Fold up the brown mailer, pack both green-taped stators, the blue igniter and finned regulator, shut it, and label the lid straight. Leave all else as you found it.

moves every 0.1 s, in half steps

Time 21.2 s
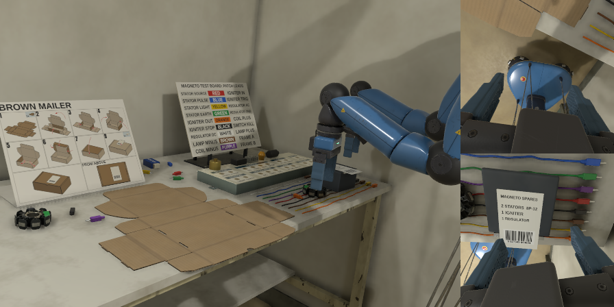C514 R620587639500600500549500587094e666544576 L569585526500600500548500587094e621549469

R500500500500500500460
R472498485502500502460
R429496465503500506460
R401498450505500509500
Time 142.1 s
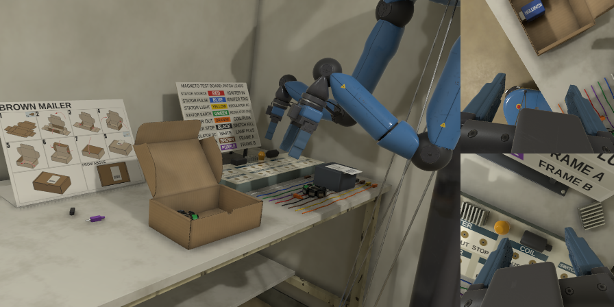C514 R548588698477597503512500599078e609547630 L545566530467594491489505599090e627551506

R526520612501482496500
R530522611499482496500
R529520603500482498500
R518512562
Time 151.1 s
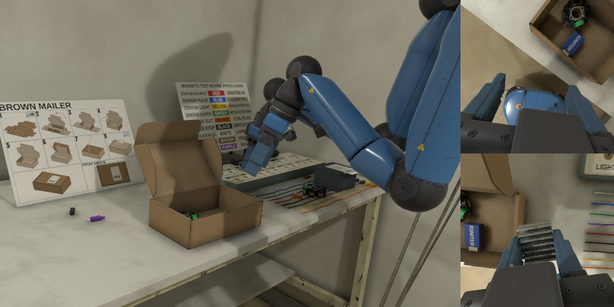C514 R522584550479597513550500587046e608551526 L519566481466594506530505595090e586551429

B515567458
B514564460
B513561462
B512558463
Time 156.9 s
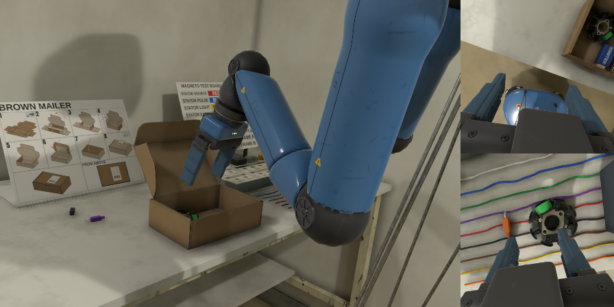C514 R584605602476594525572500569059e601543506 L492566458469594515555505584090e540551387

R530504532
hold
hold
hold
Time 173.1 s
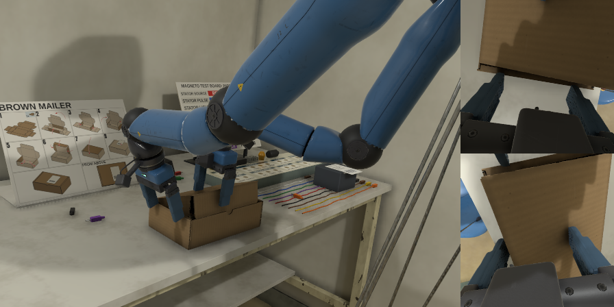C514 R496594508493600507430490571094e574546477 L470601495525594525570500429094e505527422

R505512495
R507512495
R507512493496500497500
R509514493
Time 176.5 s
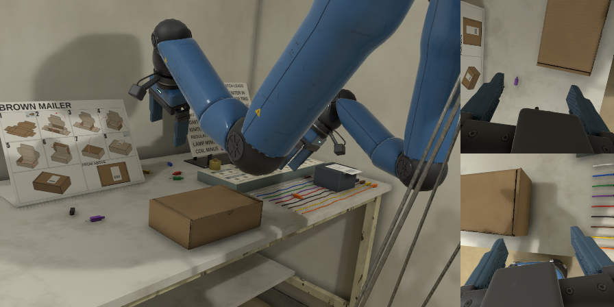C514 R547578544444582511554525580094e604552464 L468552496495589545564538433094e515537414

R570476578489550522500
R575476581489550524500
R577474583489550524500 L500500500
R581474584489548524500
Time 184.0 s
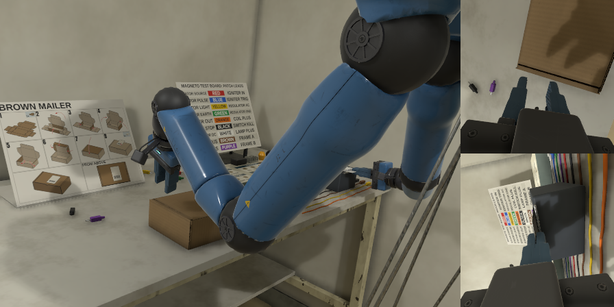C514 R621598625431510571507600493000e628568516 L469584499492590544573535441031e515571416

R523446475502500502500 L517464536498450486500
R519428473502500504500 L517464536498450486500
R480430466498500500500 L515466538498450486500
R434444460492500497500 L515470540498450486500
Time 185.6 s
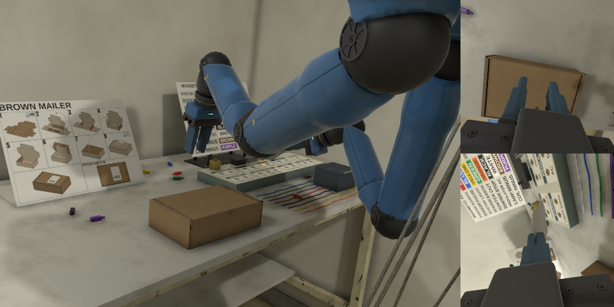C514 R549574583435544562521589459000e601586479 L482570531483597516571501570031e518539450

R413504416502498502500
R420510409509498505500
R425514405515498508500
R431516402517498508500
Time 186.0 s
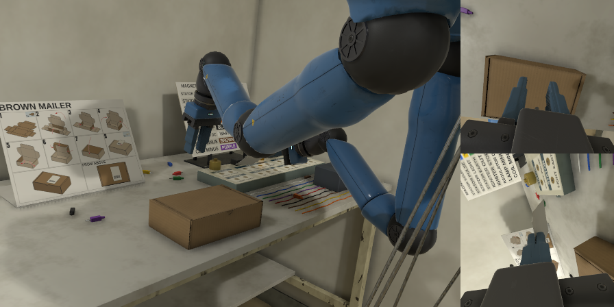C514 R531576562434537565518592466000e605587463 L482570531483597517571500570031e518539450

R435518401517500508500
R435518403517500508500
R438516409515498508500
R443516419515498508500
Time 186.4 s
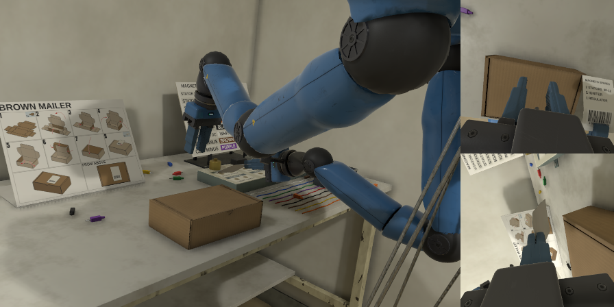C514 R518580542432525569512597478000e618585453 L482570531483597517571500570031e518539450

R446516422515498506500
R447516420515498506500
R445514418515500508500
R440514413515500508500
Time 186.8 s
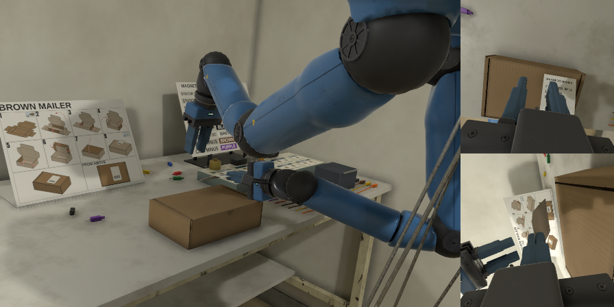C514 R506584523431513571508599489000e623585459 L482570531483597517571500570031e518539450

R440512413515500508500
R463508444511500505500
R488502481
hold
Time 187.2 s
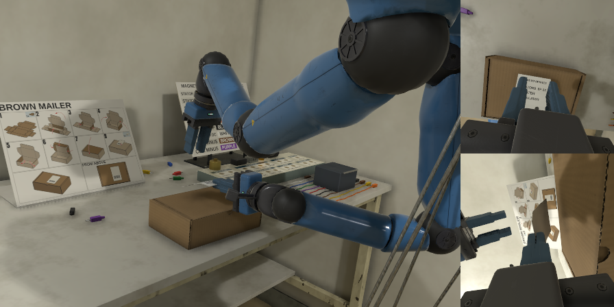C514 R499585513430507571505600495000e619586464 L482570531483597517571500570031e518539450

hold
hold
hold
R502498502
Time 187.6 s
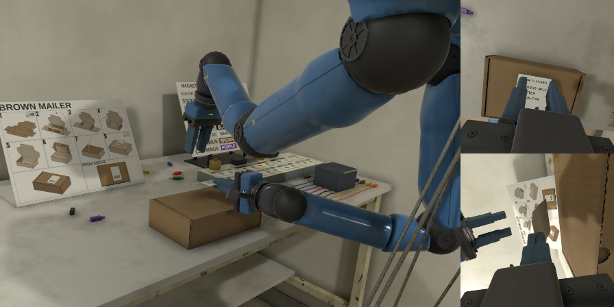C514 R499585513430507571505600495000e619586464 L482570531483597517571500570031e518539450

hold
hold
hold
R502520502498500498500 L506526497502500500500
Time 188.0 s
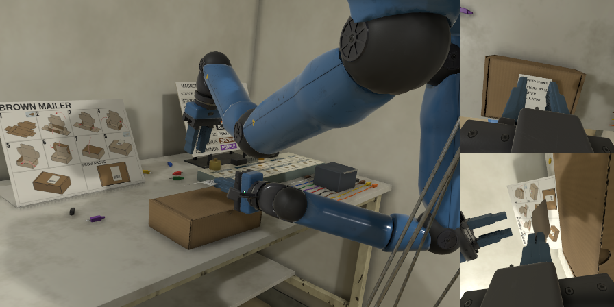C514 R500585514430507571505600495000e620586464 L482571531483597517571500570031e518539450

R504538501496500497500 L511554493
R506538499495500495500 L513566490500500502500
R506530497496500497500 L511562493502500502500
R505526495496500497500 L509560493502500502500
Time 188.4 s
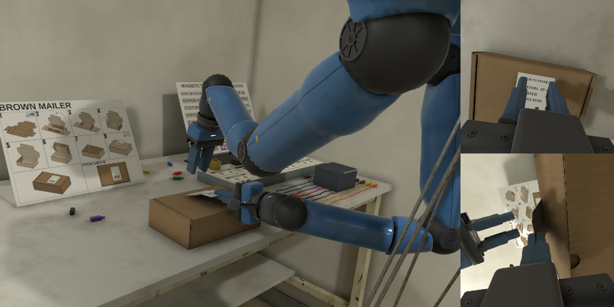C514 R501593514431512571508599492000e621586463 L485585529482597518571500570031e521547446

R503522496 L507554495
R502514498498500498500 L505550495502500502500
L503544496
L502530500
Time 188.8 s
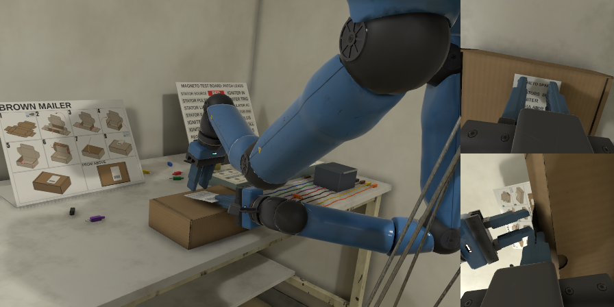C514 R501596513431514571509599490000e621585464 L486596528481596519571500570031e522552443

L500520500
L500514500
L500510500
L500508500
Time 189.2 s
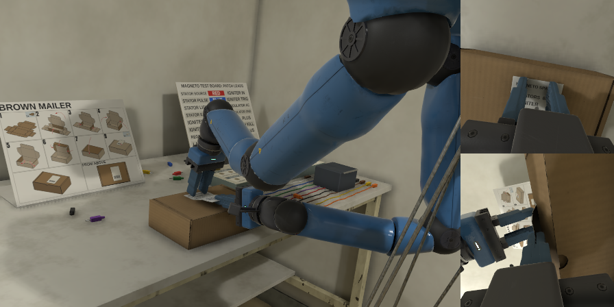C514 R501596513431514571509599490000e621585464 L486598528481596519571500570031e523552442

L500508500
L500508500
L500510500
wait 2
R500498498500500500513
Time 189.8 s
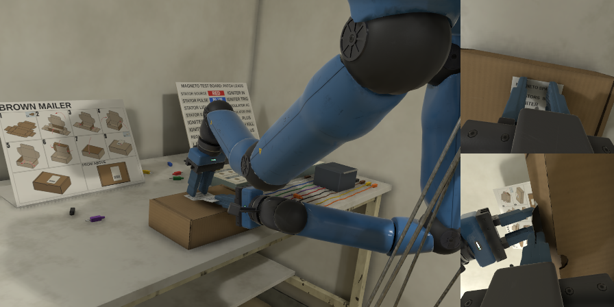C514 R501596513431514571510599490000e621585464 L486599528481596519571500570031e523552442

R500494498
R502492498
R505492495
R518492482
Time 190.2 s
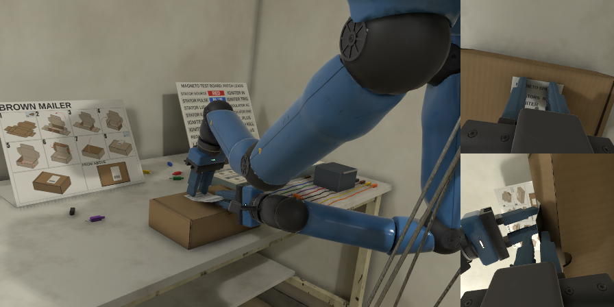C514 R502594512431514571510599490013e621585464 L486599528481596519571500570031e523552442

R533496472
R556488481498500498500 L500510500500500500500
R576480494
R587474503496500497500
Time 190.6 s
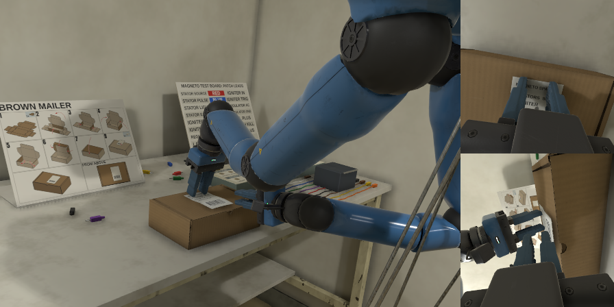C514 R516591509431516571511599489013e634582464 L486599528481596520571500570031e523552442

R590470509496500497500
R588470511496500497500
R582474508496500497500
R549484506
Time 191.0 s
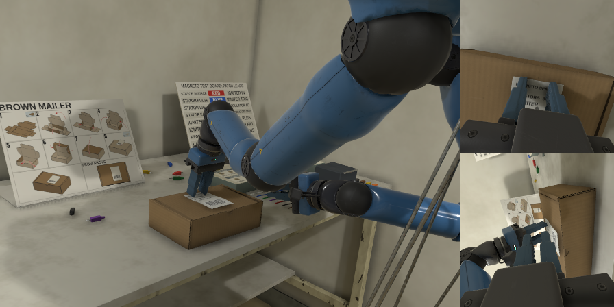C514 R535585510431520570514598485013e653573459 L486599528481596520571500570031e523552442

R515494504
hold
hold
hold
hold
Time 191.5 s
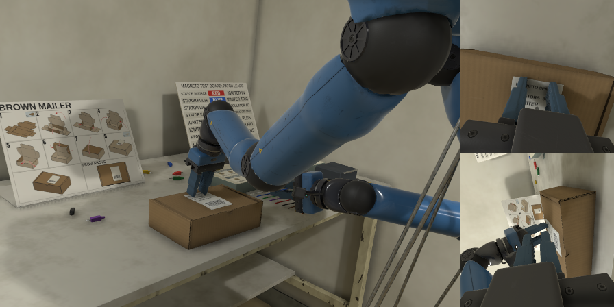C514 R535584510431520570514598486013e654571458 L486599528481596520571500570031e523552442

R498502502500500498500
hold
hold
hold
R498502502500500500540 L509498491
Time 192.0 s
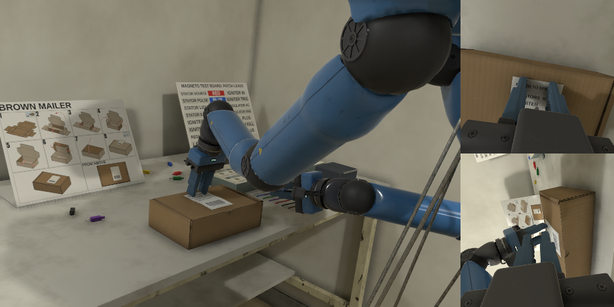C514 R535585510431520570514598486013e654572458 L486599528481596520571500570031e523552442

R498502502500500500540 L520488479
R500500500500500500540 L528488470
R502498498500500500540 L534496465
R502498498500500500540 L523504477
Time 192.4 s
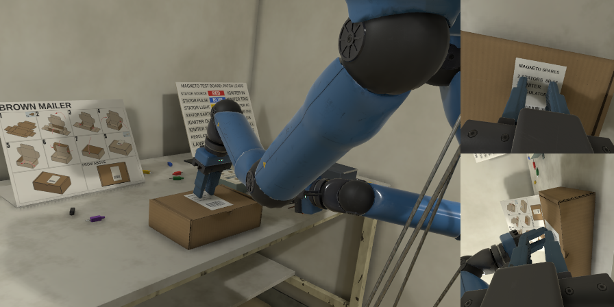C514 R535585511431520570514598485030e654572458 L492597522481596520571500570031e526559437

R500498498500500500530 L507508493
R498500500 L500512500
L498514500
L500508500
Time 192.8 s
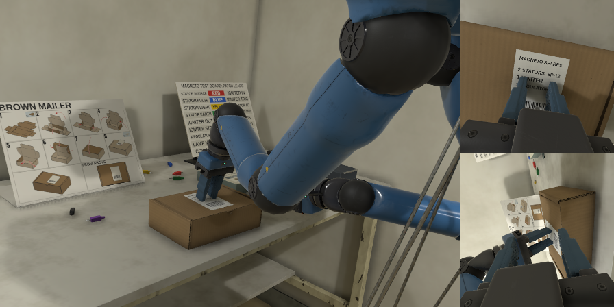C514 R535585511431520570514598485060e654572458 L493599522481596519571500570031e527560436

L502506498
L509496491
L518486482
L526486470
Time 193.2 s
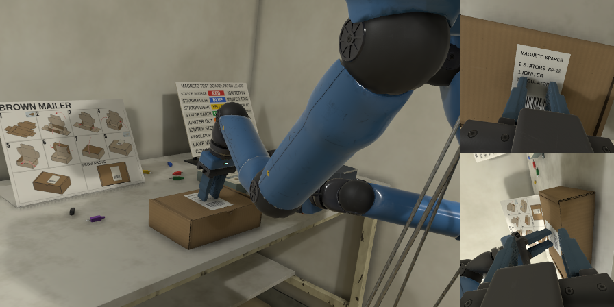C514 R535585511431521570514598485060e654572458 L494598520481596519571500570031e528562434

L534496463
L523504477
L507510493
L500514500
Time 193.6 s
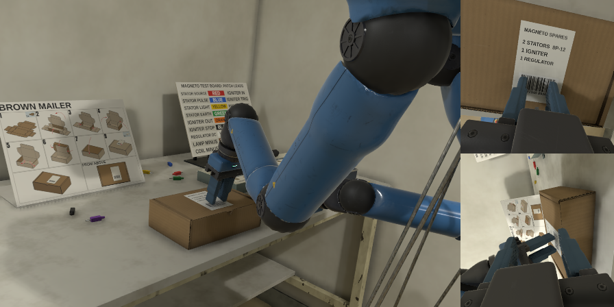C514 R535585510431520570514598485060e654572458 L499598514481596520571500570031e531566430

L498514502
L500510500
L500510500
hold
